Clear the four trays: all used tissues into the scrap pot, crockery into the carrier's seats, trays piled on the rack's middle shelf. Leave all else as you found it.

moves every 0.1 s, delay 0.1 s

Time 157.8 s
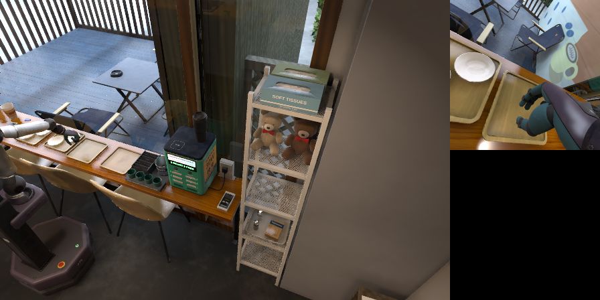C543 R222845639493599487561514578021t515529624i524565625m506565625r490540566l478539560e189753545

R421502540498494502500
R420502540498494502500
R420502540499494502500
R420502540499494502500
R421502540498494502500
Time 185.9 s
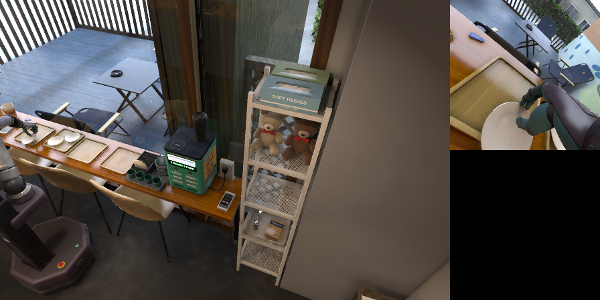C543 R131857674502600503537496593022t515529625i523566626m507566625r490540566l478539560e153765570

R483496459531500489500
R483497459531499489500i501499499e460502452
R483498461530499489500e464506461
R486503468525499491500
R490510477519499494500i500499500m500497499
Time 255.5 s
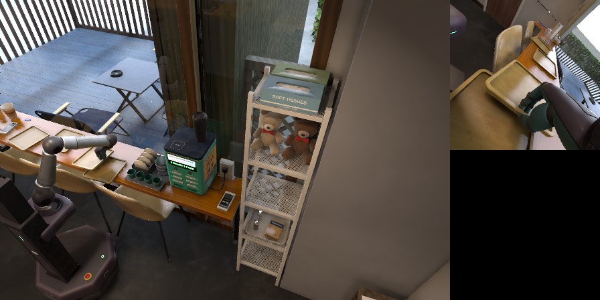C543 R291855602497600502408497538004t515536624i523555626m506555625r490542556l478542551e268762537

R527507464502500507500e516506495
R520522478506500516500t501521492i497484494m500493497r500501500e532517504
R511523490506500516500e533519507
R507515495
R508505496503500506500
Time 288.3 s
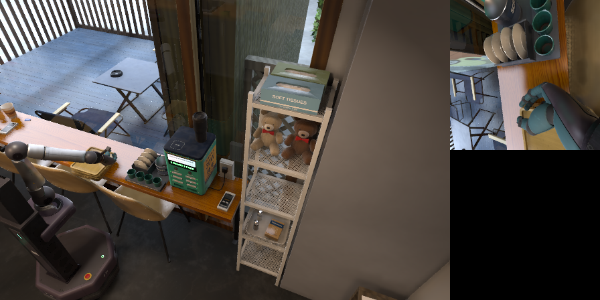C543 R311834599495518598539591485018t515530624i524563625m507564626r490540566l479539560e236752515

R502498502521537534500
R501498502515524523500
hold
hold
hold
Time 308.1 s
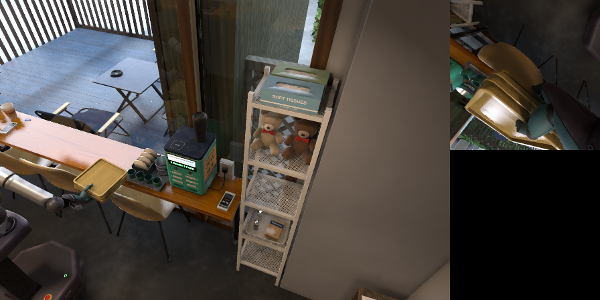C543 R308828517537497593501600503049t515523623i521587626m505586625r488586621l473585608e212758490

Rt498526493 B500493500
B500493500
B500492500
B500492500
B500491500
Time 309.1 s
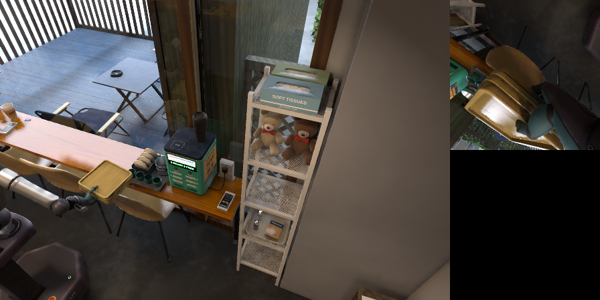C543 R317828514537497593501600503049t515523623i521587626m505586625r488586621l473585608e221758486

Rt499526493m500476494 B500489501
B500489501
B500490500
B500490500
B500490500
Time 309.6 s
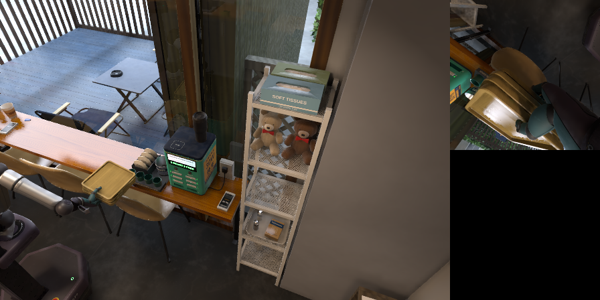C543 R322828512537497593501600503049t515523623i521587626m504586625r488585621l473585608e226758484

B500489500
B500490500
B500490500
B500491500
B500492500
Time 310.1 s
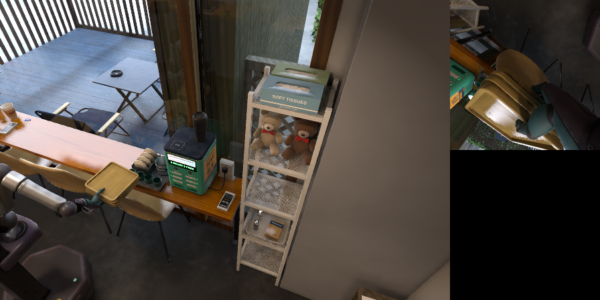C543 R327828510537497593501600503049t515523623i521587626m504586625r488585621l473585608e231758482

B500492500
B500493500
B500493500
B500494500
B500495500
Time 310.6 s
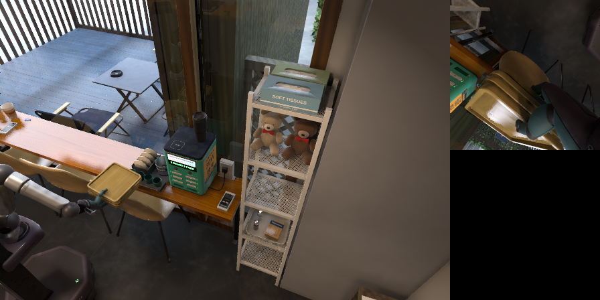C543 R331828509537497593501600503049t515523623i521587626m504586625r488585621l473585608e235758481

B500496500
B500496500
hold
Rt499526493 B500498500
hold
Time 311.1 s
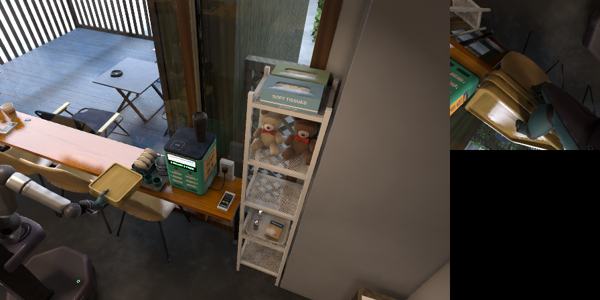C543 R333828508537497593501600503049t515523623i521587626m504586625r488585621l473585608e236758480

hold
B500499500
hold
B500497500
B500496500
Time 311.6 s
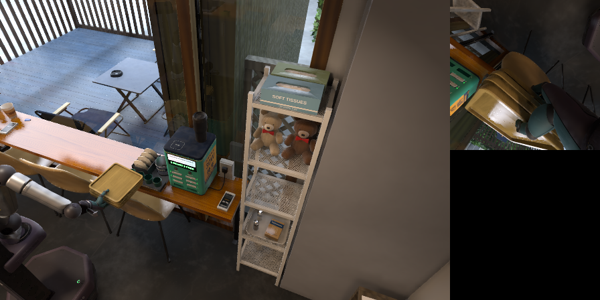C543 R334828508537497593501600503049t515523623i521587626m504586625r488585621l473585608e237758480

B500496500
B500495500
Rl501500500 B500494500
Rt500526493 B500493500
B500493500
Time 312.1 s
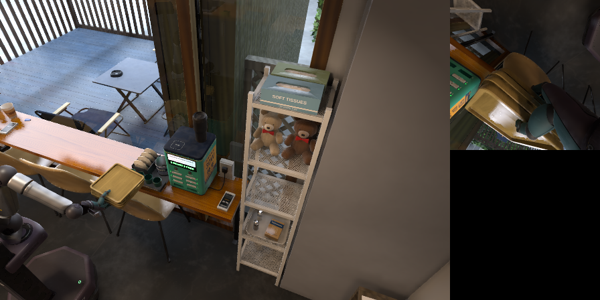C543 R336828507537497593501600503049t515523623i521587626m504586625r488585621l473585608e240758479

Rt499527492i500482499m501477493r500495499l499495501 B500493500
B500492500
Ri500481499r500494500l500498501 B500491501
Rr500494500 B500490501
Rl501498500 B500490500
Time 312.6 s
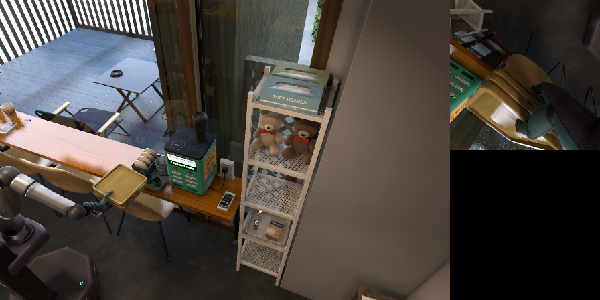C543 R340828505537497593501600503049t516523623i521587626m504586625r488585621l473584609e244758477

Rl500498500 B500490500
Rl500498500 B500490500
Rt498526492 B500490500
B500489500
Rl501498500 B500489500
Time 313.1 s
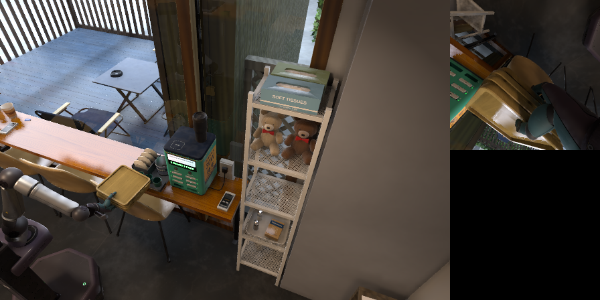C543 R345828503537497593501600503049t516523623i521587626m504586625r488585621l473584609e249758475

B500489500
B500490500
Rl500499500 B500490500
B500490500
B500490500
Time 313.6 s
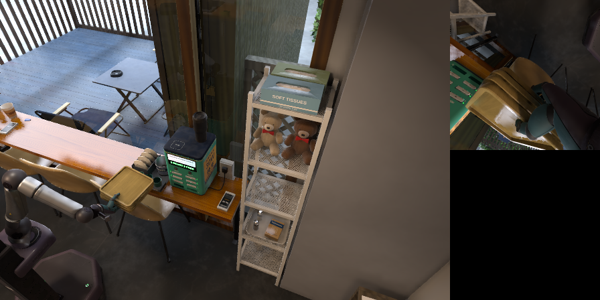C543 R351828501537497593501600503048t516523623i521587626m504586625r488585621l473584608e255758473

Rl501499501 B500490500
B500491500
Rl501497501 B500492500
Rl501499500 B500492500
Rt498526493 B500493500
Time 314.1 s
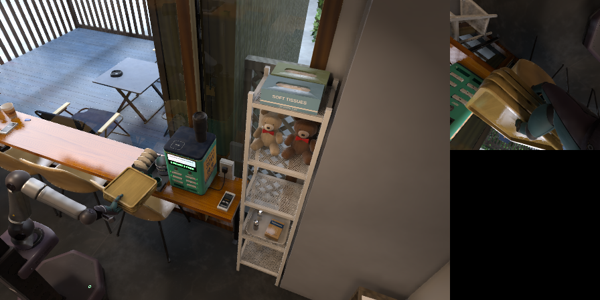C543 R356828499537497593501600503049t516523623i521587626m504586625r488585621l474584609e259758471

B500493501
Rl500499500 B500494501
B500495500
B500496499
Rl500498500 B500497500
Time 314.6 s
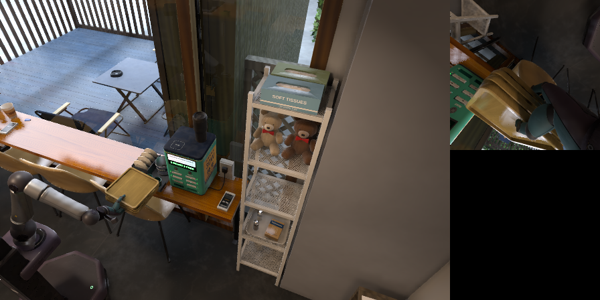C543 R359828498537497593501600503049t516523623i521587626m504586625r488585621l474585609e262758470

B500497500
hold
hold
hold
B500499500
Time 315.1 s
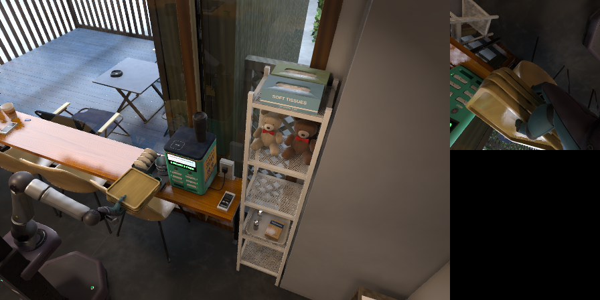C543 R360828498537497593501600503049t516523623i521587626m504586625r488585621l474584608e263758470

B500498500
B500497500
B500496500
B500495500
B500494500
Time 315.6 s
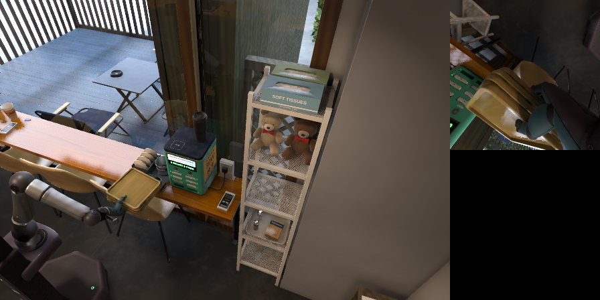C543 R361828497537497593501600503049t516523623i521587626m504586625r488585621l474584608e265758469

B500494500
B500493501
B500492501
B500492500
B500492500
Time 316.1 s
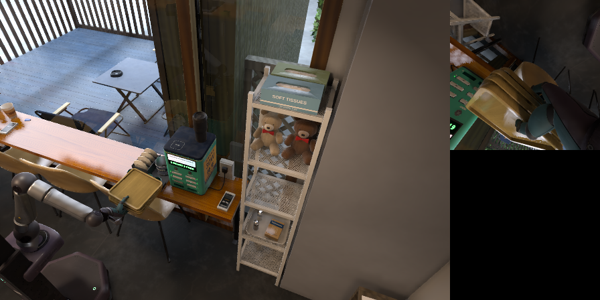C543 R364828496537497593501600503049t516523623i521587626m504586625r488585621l474584608e268758468

B500491500
B500490500
B500490500
B500490500
Ri500480499 B500489500
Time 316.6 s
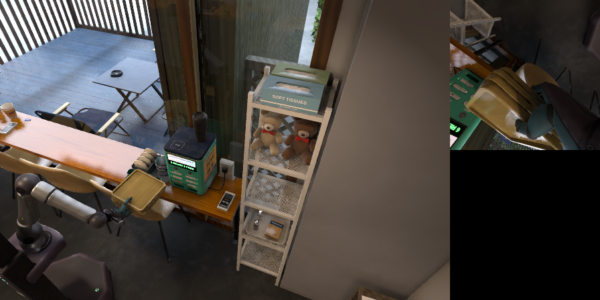C543 R369828494537497593501600503049t516523623i521587626m504586625r488585621l474584608e273758466

B500489500
Rr501494499 B501489500
Rt498526493 B501490500
B500490500
Rr500494500 B499490500
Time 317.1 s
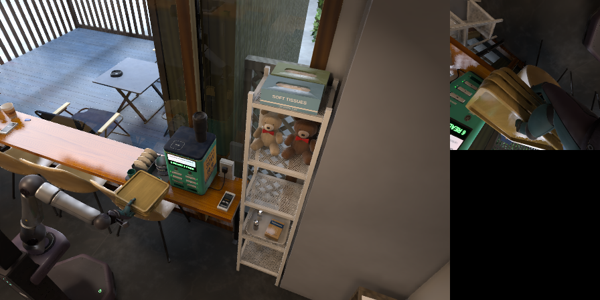C543 R375828492537497593501600503049t516523623i521587626m504586625r488585621l474584608e279758464

B500490500
B500490500
R499497500 B500491500
B500491500
B500492500
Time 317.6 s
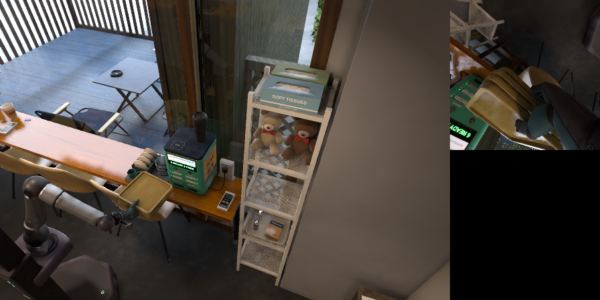C543 R380828490537497593501600503049t516523623i521587626m504586625r488585621l474584608e284758462

Rm501476494 B500493500
B500494501
B500494501
B500494500
B500495499
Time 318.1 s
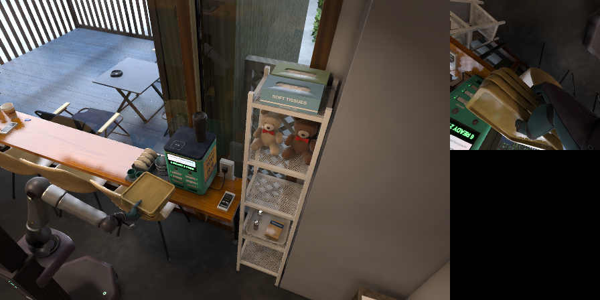C543 R383828489536497593501600503049t516523623i521587626m505586625r488585621l474584608e287758461

B500497500
Rm500476494 B500498500
hold
hold
B500499500
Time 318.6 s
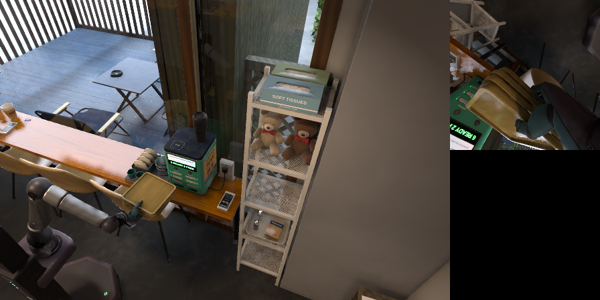C543 R385828488537497593501600503049t516523623i521587626m504586625r488585621l474584608e288758460

hold
Rm501476494 B500498500
B500497500
Rt498525493 B500495500
B500495500
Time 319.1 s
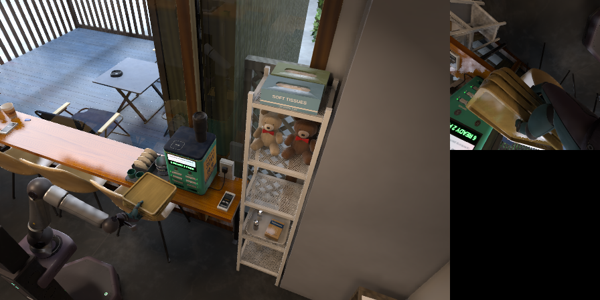C543 R385828488537497593501600503049t516523623i521587626m504586625r488585621l474584608e289758460

B500494500
B500494500
B500493501
B500492501
B500491500
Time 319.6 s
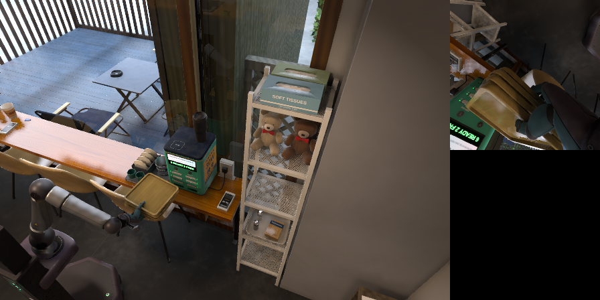C543 R389828487536497593501600503049t516523623i521587626m504586625r488585621l474584608e293758459

B500491500
B500491500
B500490500
B500490500
B500490500
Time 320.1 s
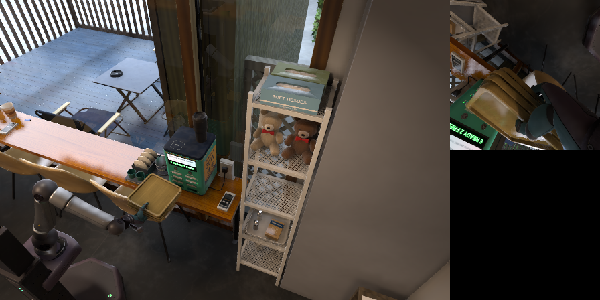C543 R394828485536497593501600503049t516523623i521587626m504586625r488585621l474584608e298758457

B500489500
B500489500
B500489500
Rl499499500 B500490500
B500490500
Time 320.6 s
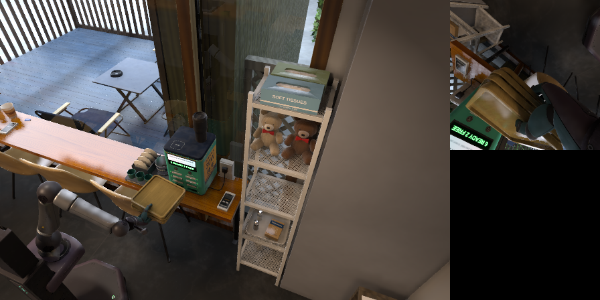C543 R399828483536497593501600503049t516523623i521587626m504586625r488585621l474584608e303758455

B500490500
Rl501500500 B500490500
B500491500
B500491500
Rl500499500 B501492500
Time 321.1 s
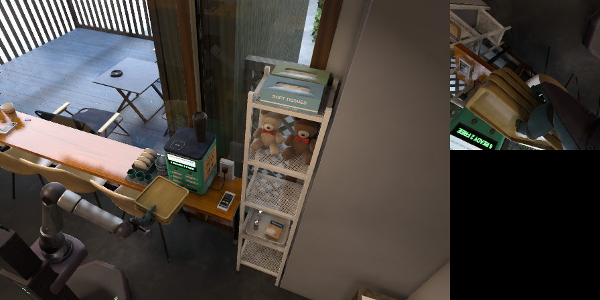C543 R404828481536497593501600503049t516523623i521587626m504586625r488585621l474585608e308758453

B501492500
B500493500
B499494500
Rl499500500 B500495500
B500495500
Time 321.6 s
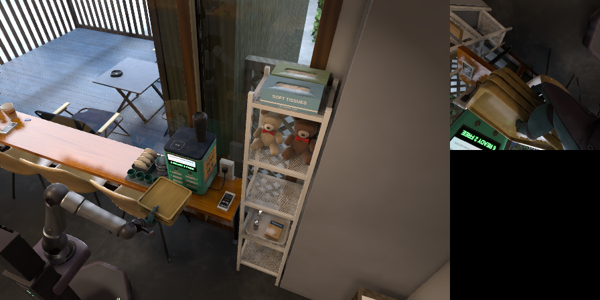C543 R408828480536497593501600503049t516523623i521587626m504586625r488585621l474584608e311758452

B500496501
Rl501500500 B500497501
hold
Rt498526493i500481499m501477494r501495499l499497501 B500499499
Rl499496501
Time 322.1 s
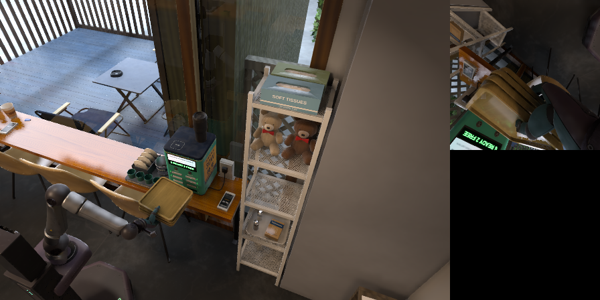C543 R409828479536497593501600503049t515523623i521587626m504586625r488585621l474585608e313758451

Rm501476494r501494499l499497501 B500499500
Ri500480499 B500498501
Rr500494500 B500497500
Rl500498500 B500496500
Rl501498500 B500495500
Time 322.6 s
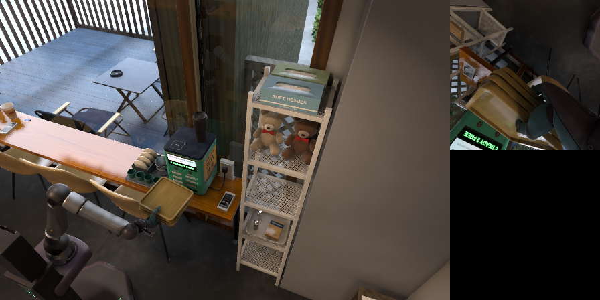C543 R410828479536497593501600503049t516523623i521587626m504586625r488585621l473584609e314758451

B500495500
B500494500
B500493500
B500492500
B500492500
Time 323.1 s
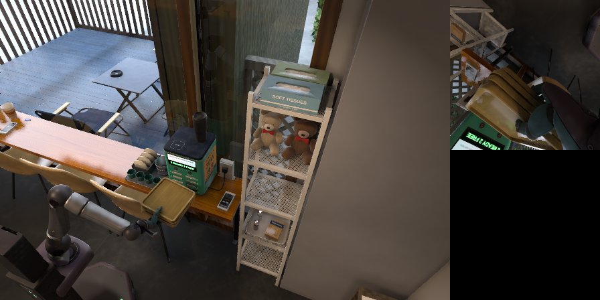C543 R413828478536497593501600503049t516523623i521587626m505586625r488585621l474584609e317758449

B500491500
B500491500
B500490500
Rl501498500 B500490500
B500489500
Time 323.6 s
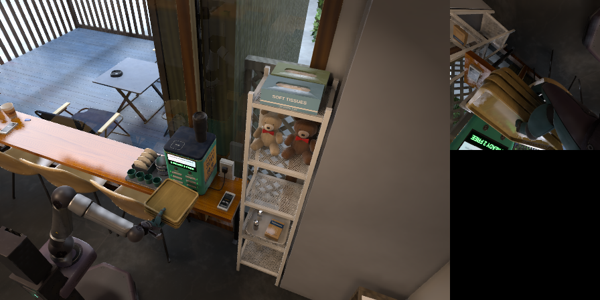C543 R418828476536497593501600503049t516523623i521587626m505586625r488585621l474584609e322758448

B500489500
Rl501499501 B500489500
B500490500
Rl501498500 B500490501
Rl501499500 B500490501
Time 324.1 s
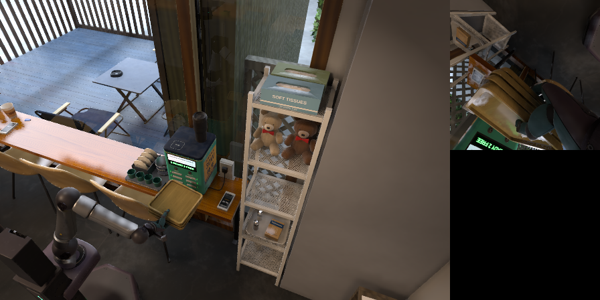C543 R424828474536497593501600503049t516523623i521587626m505586625r488585621l474584609e327758446

B500490500
Rl500498500 B500490500
Rl500498500 B500490500
B500491500
Rt499526493l500498501 B500492500
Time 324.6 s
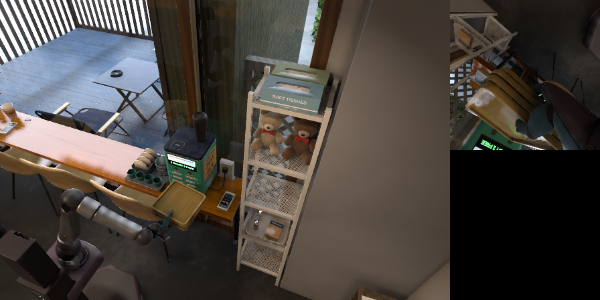C543 R429828472536497593501600503049t515523623i521587626m505586625r488585621l475584608e333758444

B500492500
B500493500
Rl500499500 B500494500
Rl501500500 B500495500
B500495500
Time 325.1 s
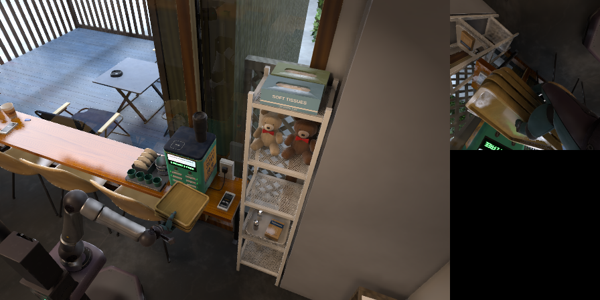C543 R432828471536497593501600503049t516523623i521587626m505586625r488585621l474584609e336758442

Rl500499500 B500496500
Rl500499500 B500497500
hold
Rl500499500 B500499500
hold
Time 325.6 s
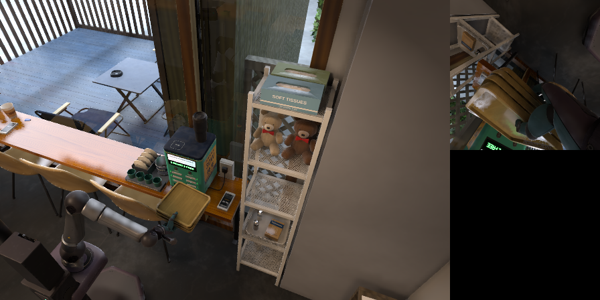C543 R434828470536497593501600503049t516523623i521587626m505586625r488585621l475585609e337758442

B500499500
B500498500
B500497500
B500496500
B500495500
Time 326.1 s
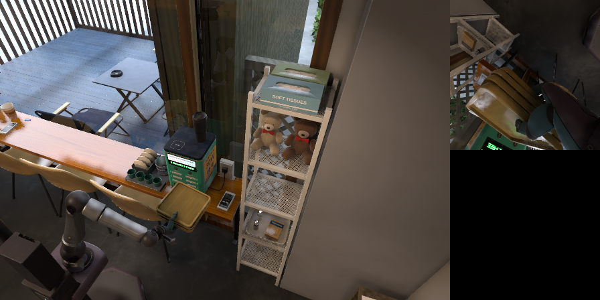C543 R435828470536497593501600503049t516523623i521587626m505586625r488585621l475584609e338758441

Rt499525493 B500494500
B500494500
B500493500
B500492500
B500492500
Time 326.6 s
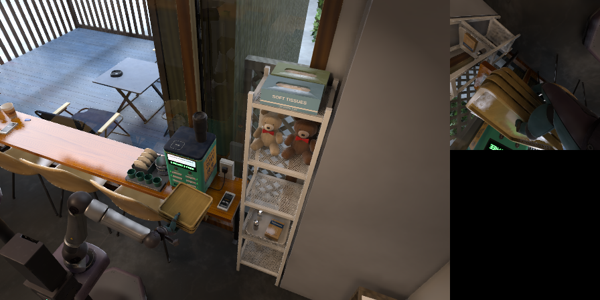C543 R438828469536497593501600503049t516523623i521587626m505586625r488585621l475584609e342758440

B500491500
B500491500
B500490500
B500490500
B500490501
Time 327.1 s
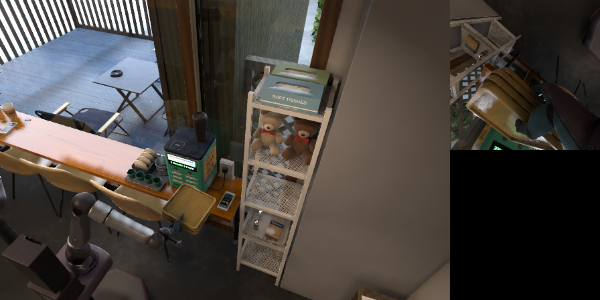C543 R443828467536497593501600503049t516523623i521587626m505586625r488585621l475584609e347758438

B500490501
B500489500
B500489500
B501489500
B501490500
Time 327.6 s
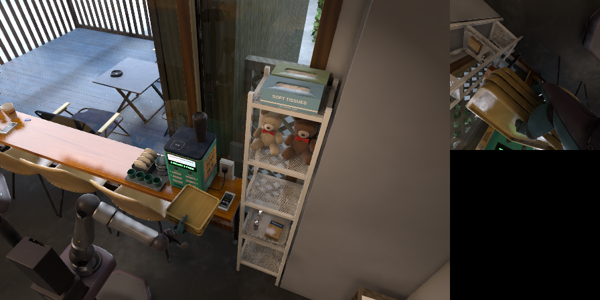C543 R448828465536497593501600503049t516523623i521587626m505586625r488585621l475584609e352758436

B500490500
B499490500
B500491500
B500492500
B500492500
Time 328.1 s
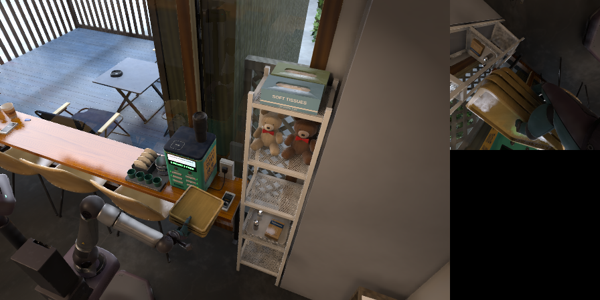C543 R453828463536497593501600503049t516523623i521587626m505586625r488585621l475584609e357758434

B500492500
B500493500
B500494500
B500495500
B500496500
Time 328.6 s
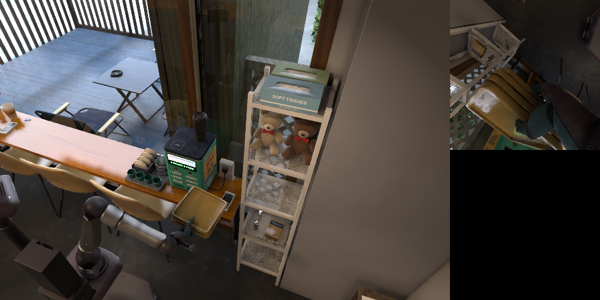C543 R457828462536497593501600503049t516523623i521587626m505586625r488585621l475584609e360758433

B500496500
hold
B500498500
hold
hold
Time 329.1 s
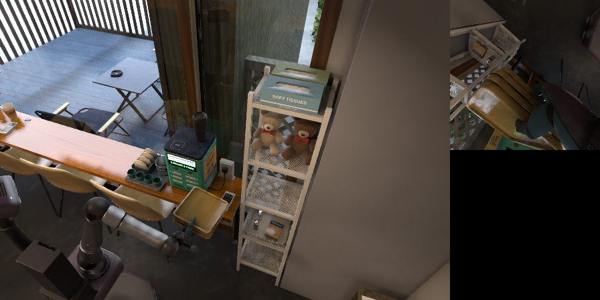C543 R458828461536497593501600503049t516523623i521587626m505586625r488585621l475584609e362758433

B500499500
B500498500
Rl499500500 B500497500
B500496500
B500495500
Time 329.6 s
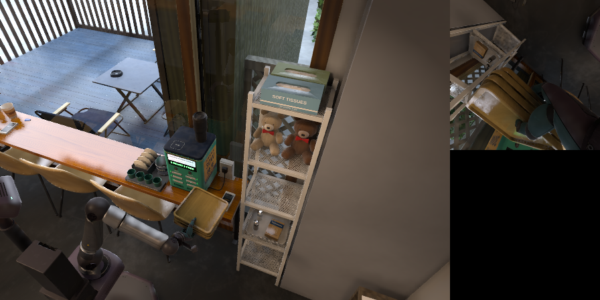C543 R459828461536497593501600503049t516523623i521587626m505586625r488585621l474585609e363758432

Rl500499500 B500494500
B500493500
B500492501
B500492501
B500492500
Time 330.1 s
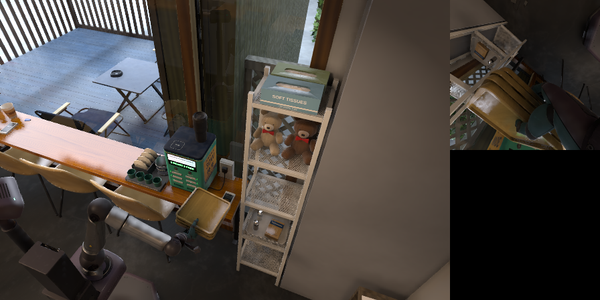C543 R462828460536497593501600503049t516523623i521587626m505586625r488585621l474584609e366758431

B500491500
Rl501499500 B500490500
B500490500
B500490500
B500490500
